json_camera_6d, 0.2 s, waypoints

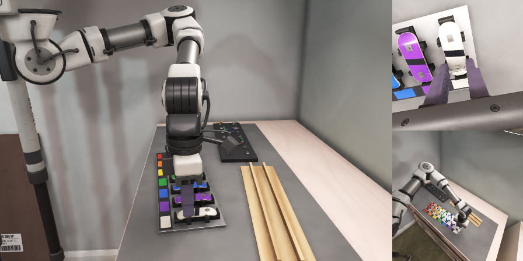R -18 150 586, 3 95 32, 14 31 -94, 24. Base. Camera 375, -2 -95 -31
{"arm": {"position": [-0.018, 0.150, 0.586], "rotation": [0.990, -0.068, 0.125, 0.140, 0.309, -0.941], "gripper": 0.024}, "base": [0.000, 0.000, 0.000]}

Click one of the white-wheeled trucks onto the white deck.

{"arm": {"position": [-0.017, 0.151, 0.586], "rotation": [0.990, -0.060, 0.127, 0.139, 0.310, -0.940], "gripper": 0.039}, "base": [0.000, 0.000, 0.000]}
